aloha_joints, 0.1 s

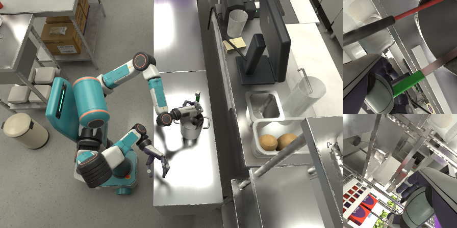R joints 161 27 -143 140 70 -109 52, 397 -306 297, -5 -99 -13, 100 -5 -6, 44, tips 15 18 122, 22 77 123, 4 77 123, -12 77 119, -28 79 107. L joints 126 13 -117 104 42 -101 34, 605 94 261, 39 90 -22, -92 39 -2, 19, tips 17 -22 105, 17 -75 105, 6 -36 86, -8 -32 78, -18 -32 70. Torso joints 367. Camera 478 -553 1358, -1 47 -88, 100 -4 -2
[2.195, 0.235, -2.045, 1.812, 0.740, -1.762, 0.601, 0.20, 0.017, -0.022, 0.105, 0.017, -0.075, 0.105, 0.006, -0.036, 0.086, -0.008, -0.032, 0.078, -0.018, -0.032, 0.070, 2.812, 0.477, -2.493, 2.446, 1.222, -1.903, 0.900, 0.47, 0.015, 0.018, 0.122, 0.022, 0.077, 0.123, 0.004, 0.077, 0.123, -0.012, 0.077, 0.119, -0.028, 0.079, 0.107, 0.367]

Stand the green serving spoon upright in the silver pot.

[2.208, 0.222, -2.023, 1.857, 0.769, -1.813, 0.622, 0.20, 0.017, -0.022, 0.105, 0.017, -0.074, 0.105, 0.006, -0.036, 0.086, -0.008, -0.032, 0.078, -0.018, -0.032, 0.070, 2.820, 0.693, -2.558, 2.463, 1.013, -1.938, 0.746, 0.47, 0.015, 0.018, 0.122, 0.022, 0.077, 0.123, 0.004, 0.076, 0.123, -0.012, 0.077, 0.119, -0.028, 0.079, 0.107, 0.366]
